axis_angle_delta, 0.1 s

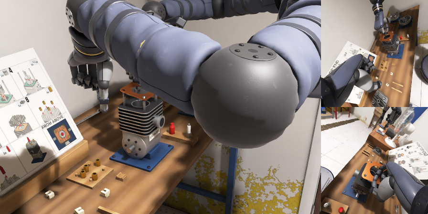R 463 -62 1004, -10 6 -99, 27 96 3, 0, tips 18 37 106, 20 49 105, 7 45 63, -10 42 56, -22 42 51. L 459 242 1095, 0 0 -100, -52 86 0, 25, tips 15 -19 125, 15 -74 126, 6 -43 74, -10 -40 66, -22 -39 60. Base. Camera 175 841 1380, 24 -88 -42, -97 -25 -1

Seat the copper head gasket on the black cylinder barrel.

right position: 0.1 0.3 0.6; rotation: 0.42 -0.62 0.66 0.1; thumb: 0.1 0.8 -0.4; index: 0.0 -0.1 -0.1; middle: 0.0 0.0 0.0; ring: 0.0 0.0 0.0; little: 0.1 -0.1 0.1
left position: 0.0 0.1 0.0; rotation: -1.00 0.04 -0.05 0.1; gripper: 2.5; thumb: 0.0 0.1 0.0; middle: 0.0 0.0 0.0; ring: 0.0 0.0 0.0; little: 0.0 0.0 0.0
base: 0.0 0.0 0.0
